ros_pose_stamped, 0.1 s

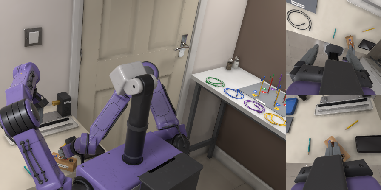R 454 -28 77, 74 0 -67, 0 -100 0, 6. L 502 106 241, 0 0 -100, 0 -100 0, 94. Camera -627 780 1135, 57 -66 -49, -70 -70 13
right_pose: {position: {x: 0.4543, y: -0.0280, z: 0.0766}, orientation: {x: 0.913, y: 0.001, z: 0.408, w: 0.002}}
right_gripper: {position: 0.0060}
left_pose: {position: {x: 0.5017, y: 0.1061, z: 0.2412}, orientation: {x: 1.000, y: 0.000, z: 0.000, w: 0.000}}
left_gripper: {position: 0.0940}

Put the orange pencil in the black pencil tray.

right_pose: {position: {x: 0.4543, y: -0.0281, z: 0.0767}, orientation: {x: 0.913, y: 0.001, z: 0.408, w: 0.002}}
right_gripper: {position: 0.0003}
left_pose: {position: {x: 0.5016, y: 0.1061, z: 0.2414}, orientation: {x: 1.000, y: 0.000, z: 0.000, w: 0.000}}
